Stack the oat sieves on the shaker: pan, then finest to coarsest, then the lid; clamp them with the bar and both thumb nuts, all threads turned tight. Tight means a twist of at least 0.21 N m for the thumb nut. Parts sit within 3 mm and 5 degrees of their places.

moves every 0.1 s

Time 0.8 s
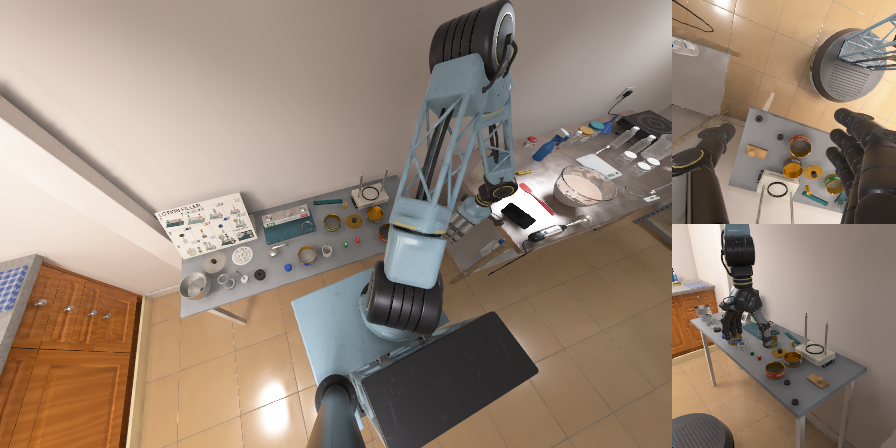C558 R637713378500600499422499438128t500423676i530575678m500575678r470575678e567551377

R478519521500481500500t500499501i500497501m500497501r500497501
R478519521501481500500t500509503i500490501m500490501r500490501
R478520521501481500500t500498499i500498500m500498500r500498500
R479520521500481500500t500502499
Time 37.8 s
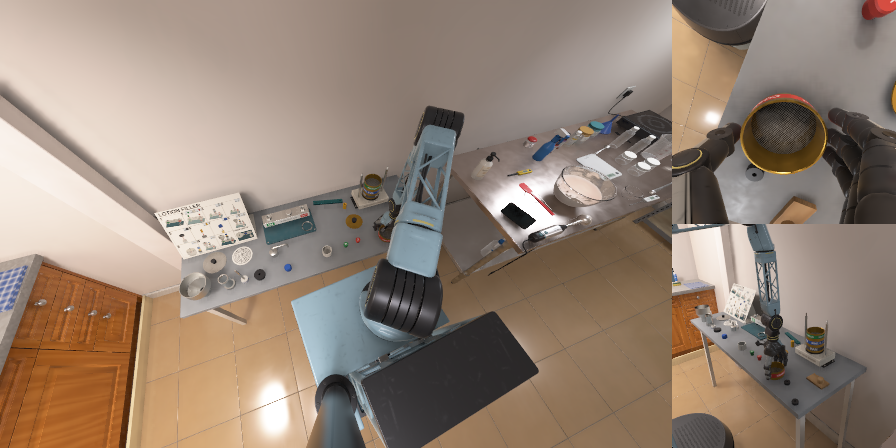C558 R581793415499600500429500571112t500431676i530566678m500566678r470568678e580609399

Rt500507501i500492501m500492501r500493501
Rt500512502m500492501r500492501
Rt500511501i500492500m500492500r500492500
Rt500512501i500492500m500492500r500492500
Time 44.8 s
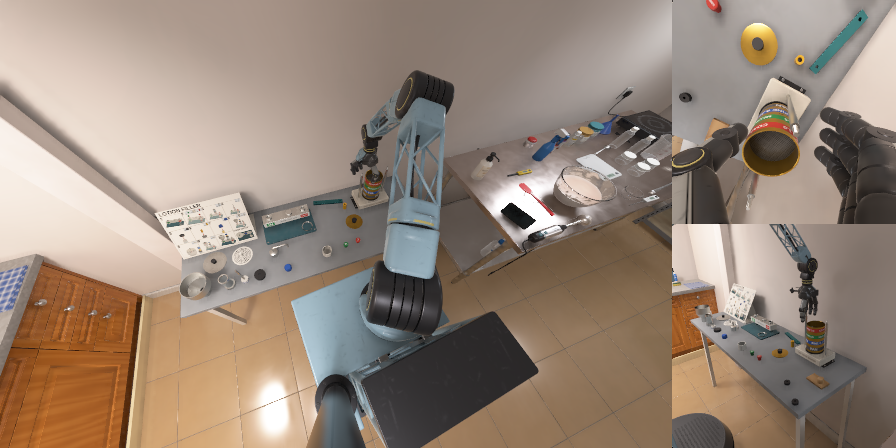C558 R543740477500600501430499572096t500439676i530554678m500558678r470555678e561587399

R465526471499498500500t500506500i500488500m500488500r500488500
R470535471t500507500i500488500m500488500r500488500
R479541467499498500500t500508500i500488500m500488500r500488500
R487543465t500509500i500495500m500488500r500489500
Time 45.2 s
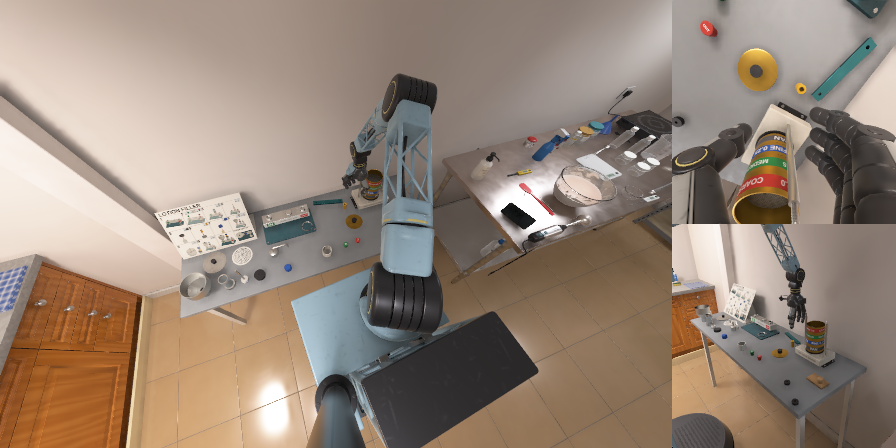C558 R532755464500600500429500570075t500446676i530540678m500544678r470541678e552589400

R495544463t500510500i500495500m500490500r500495500
R499545463t500511500i500496500m500495500r500496500
R501545464t500511500m500496500
R501545465t500501500i500499500m500498500
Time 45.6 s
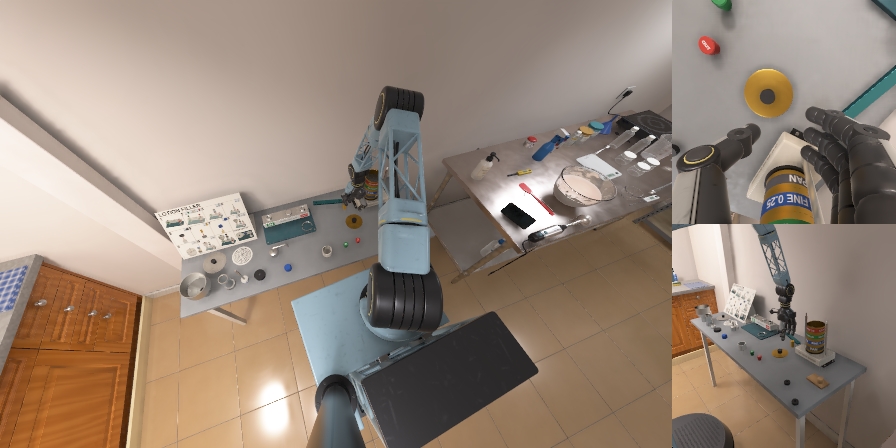C558 R532774449500600500429500570056t500457676i530536678m500537678r470536678e548598403

R502540470500501500500t500504499i500496500m500496500r500496500
R502533476i500499500m500499500r500499500
R503523484m500499500
R502514490t500507499i500498499m500498499r500498499
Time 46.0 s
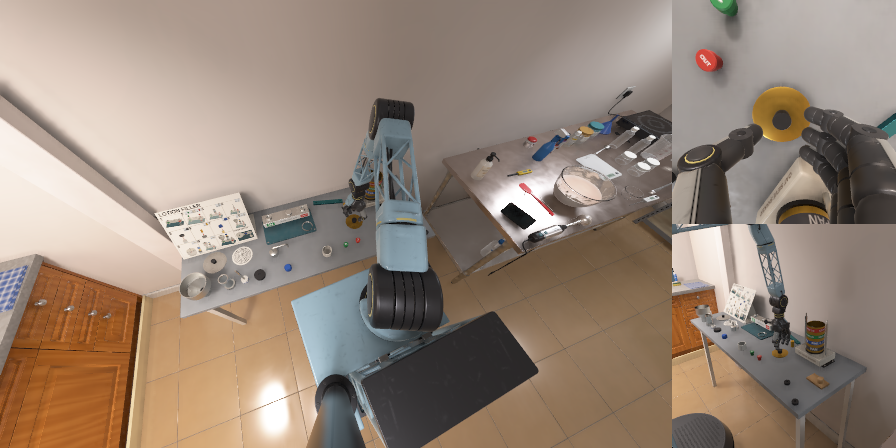C558 R533787440500600500429500571052t500459675i530535678m500534678r470534678e545607405

R501506496t500502500i500501500m500501500r500501500
R500502499t500502500i500499500m500500499r500500499
R500500500t500500501i500502501m500502501r500502501
Rm500501500r500502500
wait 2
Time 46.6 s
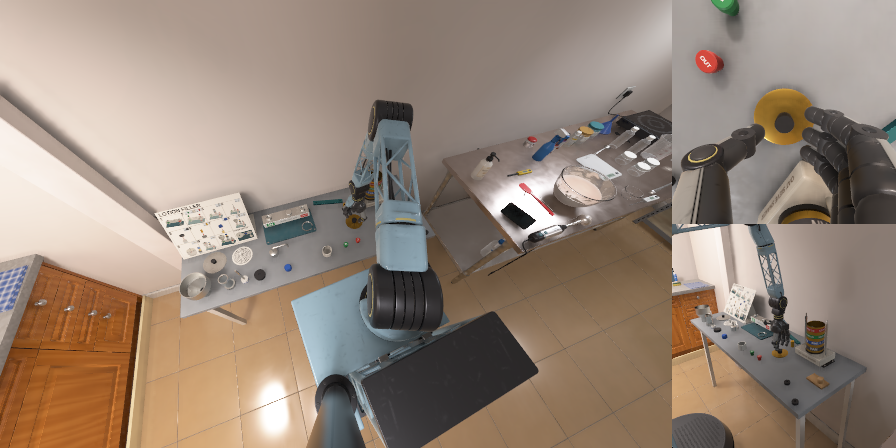C558 R533787439500600500429500571050t500462676i530535678m500535678r470536678e544608405

R499506500t500503500i500496500m500496500r500496500
R499512499t500507500i500492500m500493500r500492500
R499518499t500510500i500489500m500490500r500489500
R500518500501500500500t500512500i500489500m500489500r500489500
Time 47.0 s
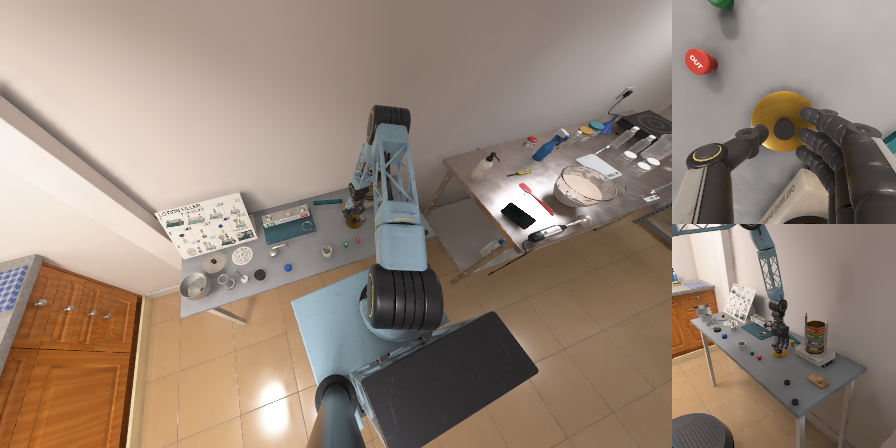C558 R533793439500600500429500571036t500469676i530527678m500528678r470527678e544612406

R500512500t500511500i500494500m500494500r500495500
Rt500506500i500494500m500495500r500495500
Rt500502499i500499499m500498499r500499500
R500500500t500506497i500497498m500495498r500497499
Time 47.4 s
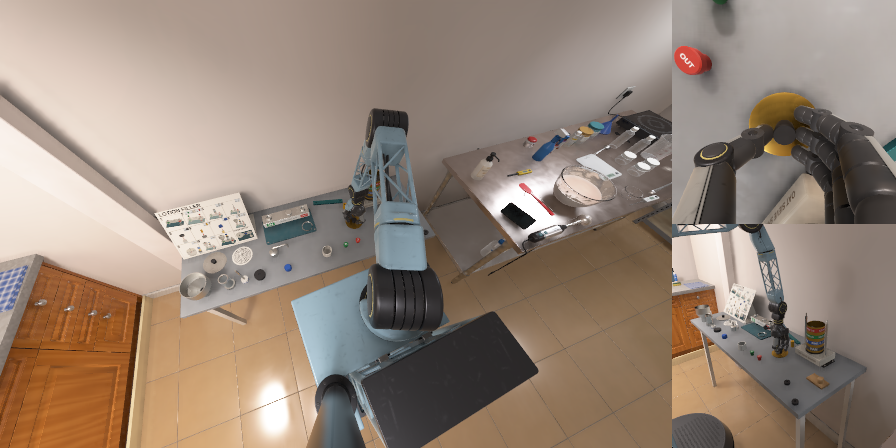C558 R533795439500600500429500571028t500474676i530521678m500525678r470522678e543615406

Rt500511495i500495498m500492497r500496498
Rt500513495i500495498m500491497r500495498
Ri500495499m500490498r500496499
R500499500t500510497
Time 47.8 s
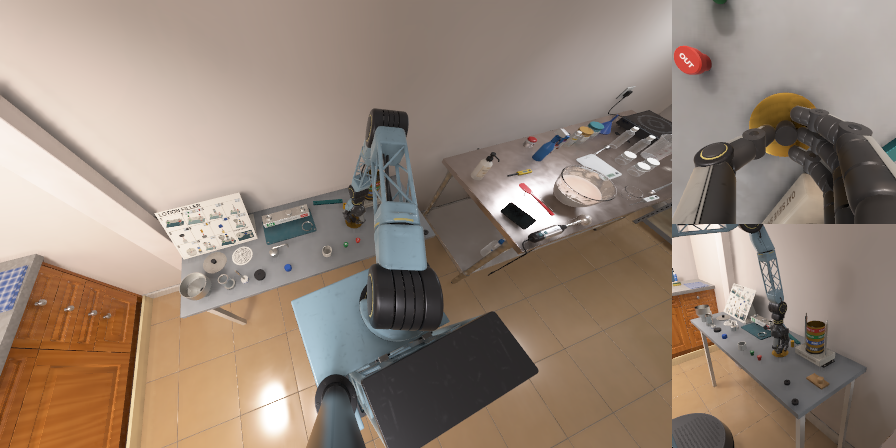C558 R533795439500600500429500571026t500477675i530516676m500527678r470517676e543615406

R500492500m500488497
R500483500m500487496r500499500
R503469501i500499500m500485496r500499500
R507459501
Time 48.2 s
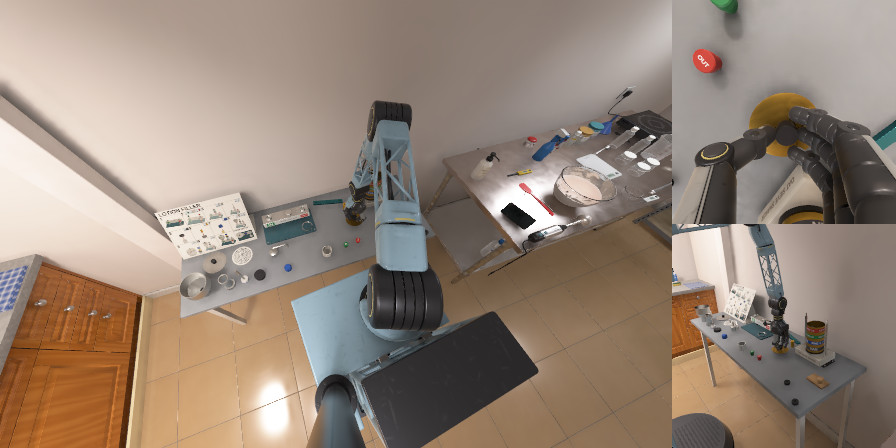C558 R534786439500600501429499571026t500478675i530514676m500527679r470516676e544608405

R512451505
R516450507e526459488
R520450511e530460486
R521450513
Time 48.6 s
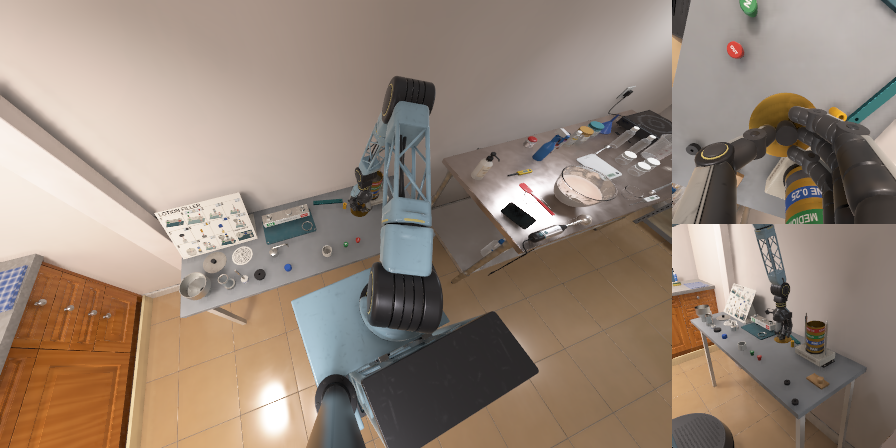C558 R540765443500600501429499570026t500478675i530514676m500527679r470516676e552591401

R520450514
R519451514
R521452515
R522453517
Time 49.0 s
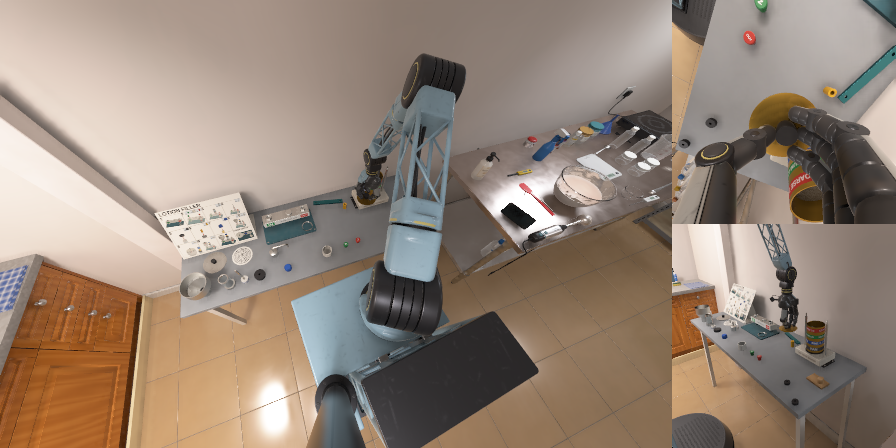C558 R549745449500600501429500571026t500478675i530514676m500527679r470516676e562576394

R524458523
R524465529
R524478536
R524489542
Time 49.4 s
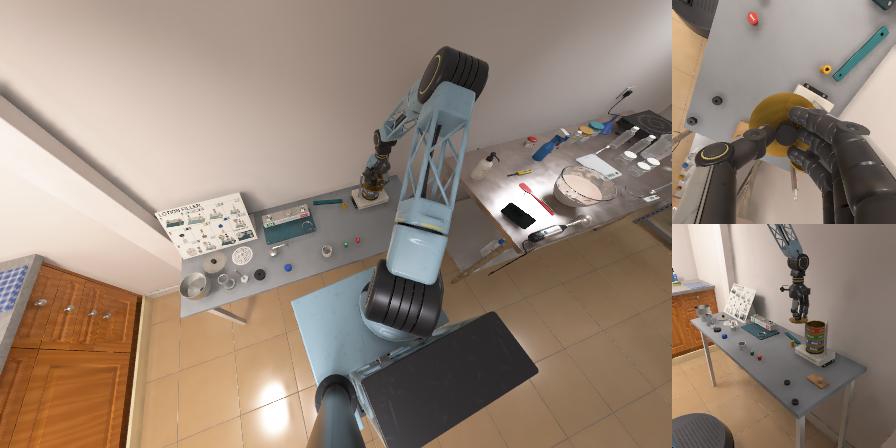C558 R559732462500600500429500570026t500478675i530514676m500527679r470516676e570572390

R518500546m500484495r500499500
R511506548
R501510543
R494509535
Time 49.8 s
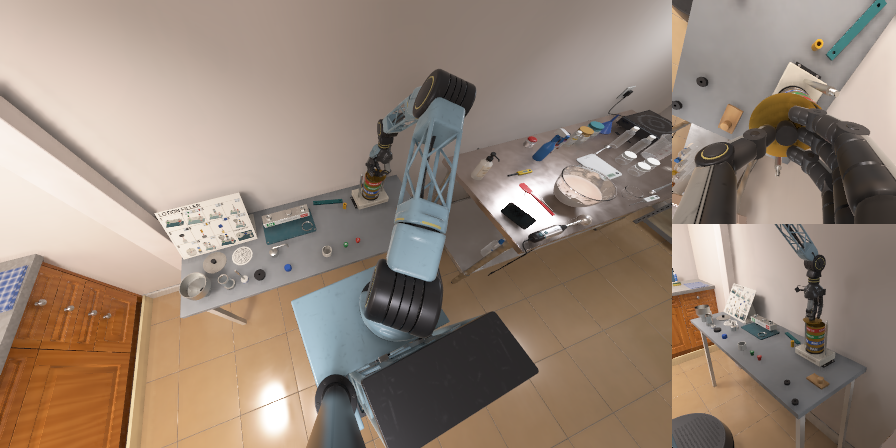C558 R562735480499600499429500571026t500478675i530514676m500527679r470515676e573585395

R493507523
R495505513
R498502505
R499500502
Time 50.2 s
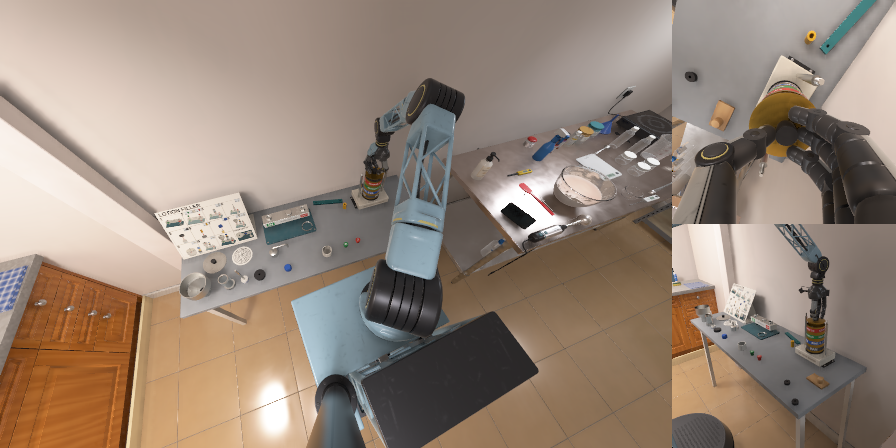C558 R561737486500600500429500571026t500478675i530514676m500527679r470515676e570592398

hold
hold
hold
R501504499503500503500
R501508498506500506500
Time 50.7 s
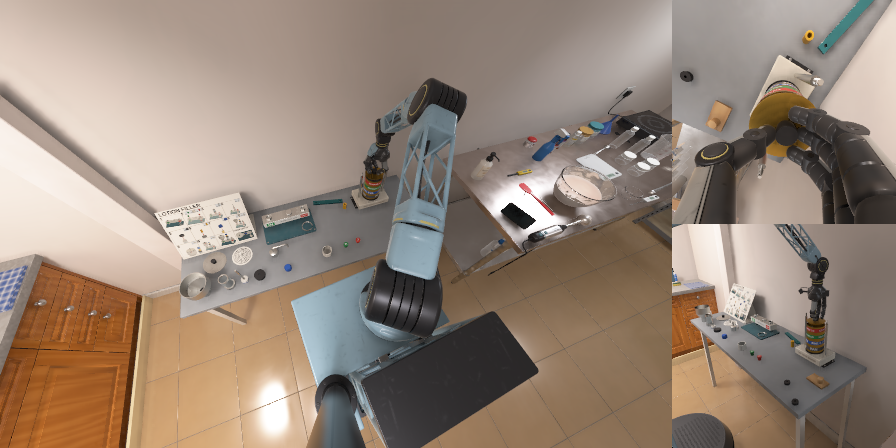C558 R561738485497600503429496570026t500478675i530514676m500527679r470515676e572592397

R503509497
R502508498502500502500
R498508500
R499507500
